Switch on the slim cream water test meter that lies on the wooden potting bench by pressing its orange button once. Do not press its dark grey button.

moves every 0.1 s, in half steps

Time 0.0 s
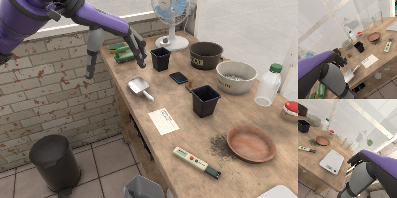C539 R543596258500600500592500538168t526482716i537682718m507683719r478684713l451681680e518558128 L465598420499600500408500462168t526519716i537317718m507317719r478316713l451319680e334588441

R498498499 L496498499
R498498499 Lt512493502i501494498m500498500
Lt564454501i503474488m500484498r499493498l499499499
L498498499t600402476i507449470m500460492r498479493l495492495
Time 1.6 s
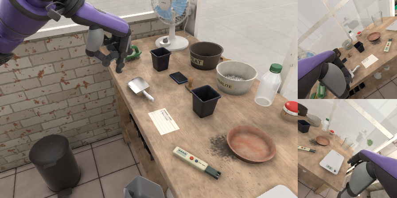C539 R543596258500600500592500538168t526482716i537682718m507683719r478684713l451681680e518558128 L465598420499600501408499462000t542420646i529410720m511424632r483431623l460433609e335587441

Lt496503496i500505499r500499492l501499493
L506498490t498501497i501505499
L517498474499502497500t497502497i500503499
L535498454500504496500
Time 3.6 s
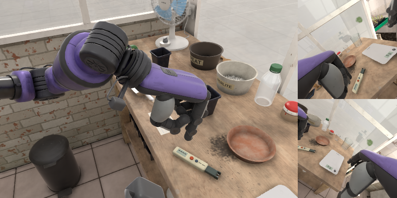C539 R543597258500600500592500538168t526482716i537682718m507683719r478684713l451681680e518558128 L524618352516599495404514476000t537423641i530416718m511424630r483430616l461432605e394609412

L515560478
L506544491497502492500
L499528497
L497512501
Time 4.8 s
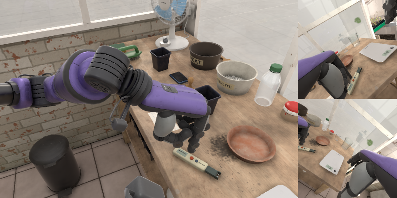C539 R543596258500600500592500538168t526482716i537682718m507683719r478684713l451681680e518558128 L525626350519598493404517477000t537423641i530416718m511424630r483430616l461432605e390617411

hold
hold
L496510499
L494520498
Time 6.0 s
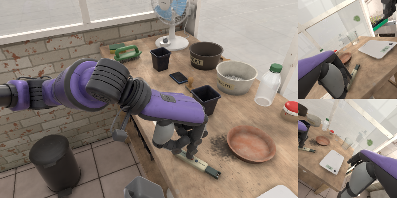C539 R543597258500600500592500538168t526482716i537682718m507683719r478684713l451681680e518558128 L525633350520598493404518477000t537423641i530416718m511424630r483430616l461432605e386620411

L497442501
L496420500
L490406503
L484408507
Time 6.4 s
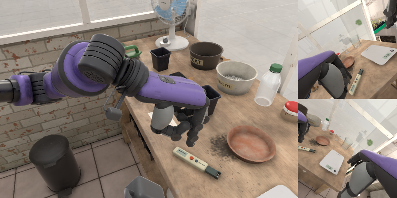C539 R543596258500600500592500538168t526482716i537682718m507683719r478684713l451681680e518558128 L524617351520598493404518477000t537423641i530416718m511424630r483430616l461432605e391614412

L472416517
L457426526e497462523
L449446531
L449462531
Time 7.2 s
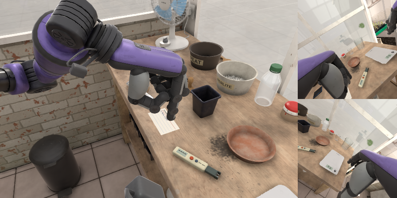C539 R543596258500600500592500538168t526482716i537682718m507683719r478684713l451681680e518558127 L510601360520598493404518477000t537423641i530416718m511424630r483430616l461432605e384605421

hold
hold
Li500499500
Lt499500512i499485504m500500507r500500501
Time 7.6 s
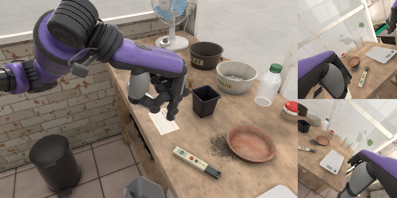C539 R543596258500600500592500538168t526482716i537682718m507683719r478684713l451681680e518558127 L510602360519598493404517477000t537423641i530416718m511424630r483430616l461432605e385605420

Lt496514551i499457508m498493537r500503522l501503509
Lt492555574i501426504m497455574r497482567l501499545
Lt492586558i501427497m497412576r496432591l495457580
Lt495573523i504457495m498415545r495392567l488406568
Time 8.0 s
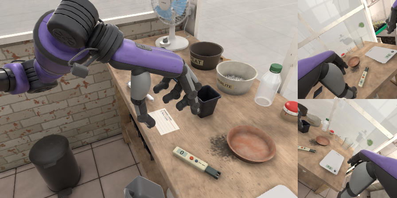C539 R543596258500600500592500538168t526482716i537682718m507683719r478684713l451681680e518558127 L510602360519598493404517477120t528492720i530333722m507358716r479387705l456411677e385605420

Lt498538501i504479496m499449512r499410525l487398526
Lt499516497i506488497m500475500l498441496
Lt499508498m500485500r500485497l502479492
Li502496499l502488494
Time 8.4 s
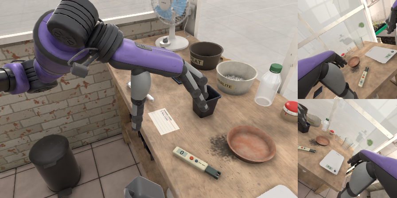C539 R543596258500600500592500538168t526482716i537682718m507683719r478684713l451681680e518558127 L510602360519598493404517477168t526518716i537318718m507318720r478318713l452329685e385605420

Lm500497500
Lr500499500
hold
hold
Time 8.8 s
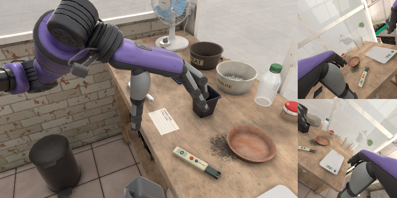C539 R543596258500600500592500538168t526482716i537682718m507683719r478684713l451681680e518558127 L510602360519598493404517477168t526519716i537317718m507317720r478316713l451321681e385605420

hold
hold
hold
hold
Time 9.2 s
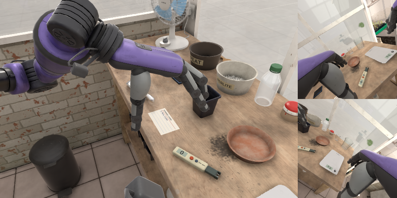C539 R543596258500600500592500538168t526482716i537682718m507683719r478684713l451681680e518558127 L510602360519598493404517477168t526519716i537317718m507317720r478316713l451321681e385605420

hold
hold
hold
hold
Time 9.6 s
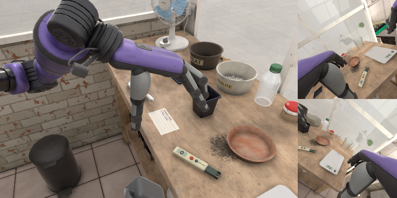C539 R543596258500600500592500538168t526482716i537682718m507683719r478684713l451681680e518558127 L510602360519598493404517477168t526519716i537317718m507317720r478316713l451321681e385605420

done
